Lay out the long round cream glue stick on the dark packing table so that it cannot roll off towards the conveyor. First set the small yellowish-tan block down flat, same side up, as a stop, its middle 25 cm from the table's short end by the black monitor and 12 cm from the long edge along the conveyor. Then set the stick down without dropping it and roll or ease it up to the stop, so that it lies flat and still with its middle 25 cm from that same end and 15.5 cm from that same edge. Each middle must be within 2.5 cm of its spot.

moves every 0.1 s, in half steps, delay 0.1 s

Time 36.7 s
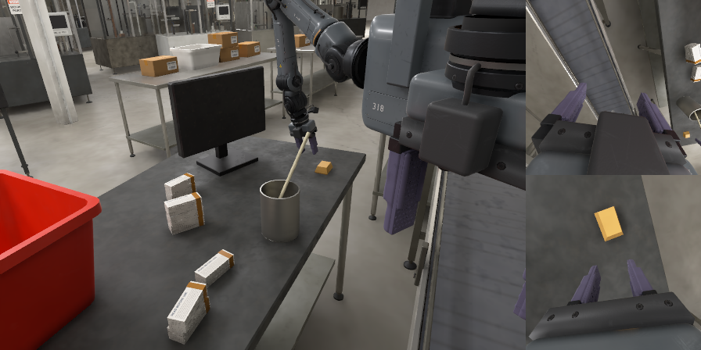C527 R540635568529596507577482438050e514493561 L534545302500600500450500586094e571475370

R434454441510518472500
R435454439509518470500
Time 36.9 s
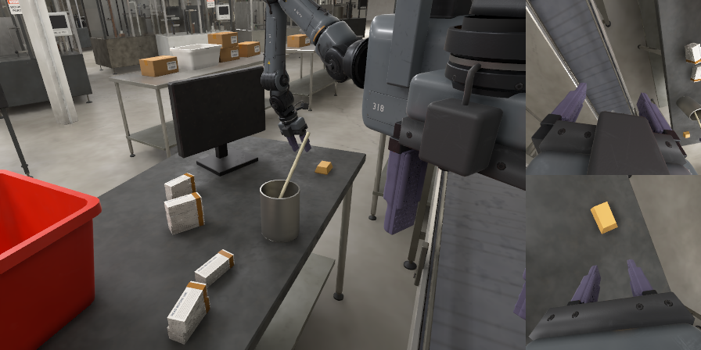C527 R533629562539592509570477433050e511490556 L534545302500600500450500586094e571475370

R439458433509518470500
R448462424510518472500e458516468
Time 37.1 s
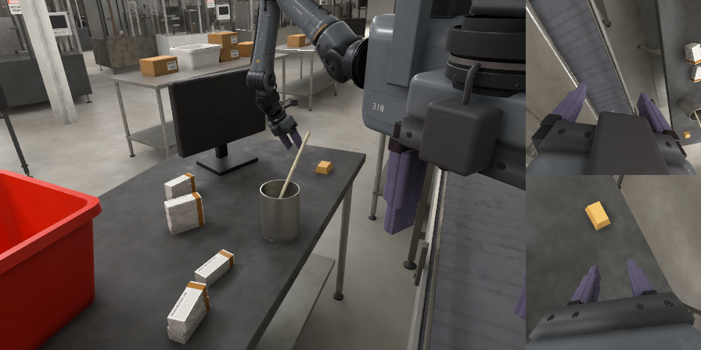C527 R526624555549586509563472427050e508489552 L534545302500600500450500586094e571475370

R460468412510518472500e455522465
R468472405507518471500e453528466
